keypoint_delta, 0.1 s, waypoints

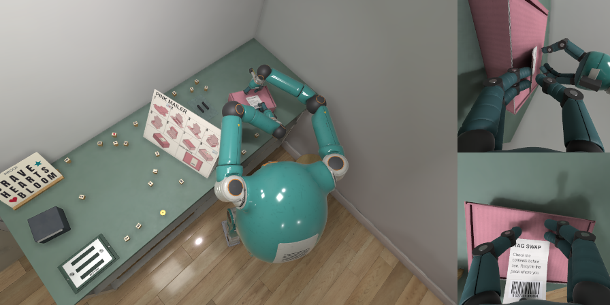R 285 1230 943, -7 97 24, 86 -7 51, 36, tips 0 -29 147, 12 25 146, -12 25 147. L 325 1214 825, -27 43 86, -18 -90 39, 6, tips 0 11 146, 12 -11 147, -12 -12 146. Base. Camera 2133, 11 91 40, 99 -12 0

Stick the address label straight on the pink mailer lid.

R494471515508503487500505483t500502499i500501501m500501500 L501500500499505497497494502t500494500i500506500m500505500 B500500500
